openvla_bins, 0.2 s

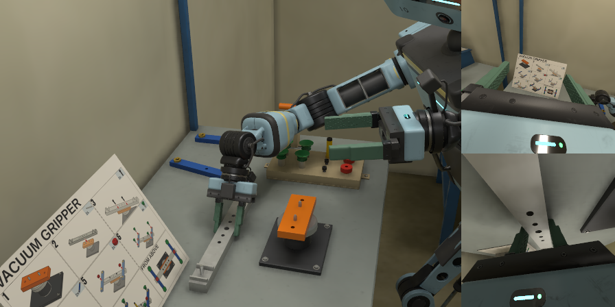R -9 185 1335, -13 99 -2, 95 12 -29, 40. L 158 -25 834, -99 7 14, 10 -40 91, 110. Base. Camera 825, -5 -87 -48

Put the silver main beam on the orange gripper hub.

128 128 128 128 128 128 69 128 128 128 128 128 128 255 128 128 128
